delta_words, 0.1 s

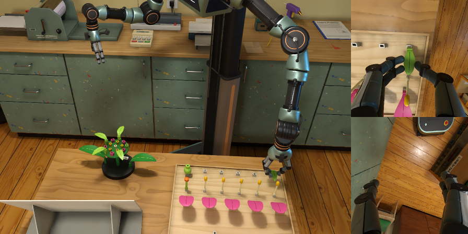R -417 867 1623, 0 100 0, 44 0 -90, 126, tips 0 -75 146, 12 74 147, -12 74 147. L 410 1041 946, 0 100 1, 100 0 -9, 19, tips 0 19 145, 12 -18 146, -12 -17 146. Base. Camera 1111, 0 62 78, 100 0 0

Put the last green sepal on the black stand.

R right 0 L left 17 up 12 away 3 tipaway 1 ccw 3 close 14t500494498i500506498m500503499 B500500500
